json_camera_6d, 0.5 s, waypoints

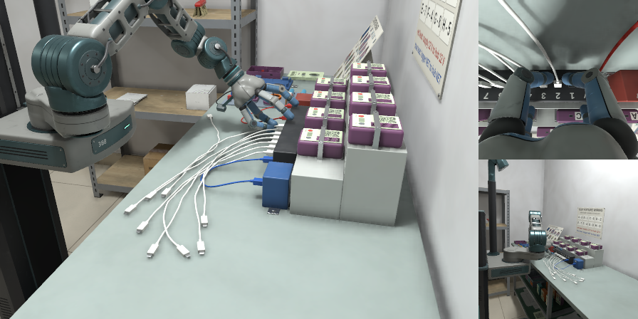R 105 -110 1197, 69 71 15, 65 -70 29, 88, tips 0 -25 158, 23 0 157, 0 82 158, -87 0 157. Base. Camera 1276, -1 -90 -44
{"arm": {"position": [0.105, -0.110, 1.197], "rotation": [-0.311, 0.099, 0.945, 0.654, -0.700, 0.289], "gripper": 0.088, "thumb": [0.000, -0.025, 0.158], "index": [0.023, 0.000, 0.157], "middle": [0.000, 0.082, 0.158], "ring": [-0.087, 0.000, 0.157]}, "base": [0.000, 0.000, 0.000]}

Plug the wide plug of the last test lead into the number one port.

{"arm": {"position": [0.102, -0.121, 1.193], "rotation": [-0.326, 0.087, 0.941, 0.669, -0.682, 0.295], "gripper": 0.088, "thumb": [0.000, -0.024, 0.158], "index": [0.024, 0.000, 0.157], "middle": [0.000, 0.083, 0.157], "ring": [-0.087, 0.000, 0.158]}, "base": [0.000, 0.000, 0.000]}
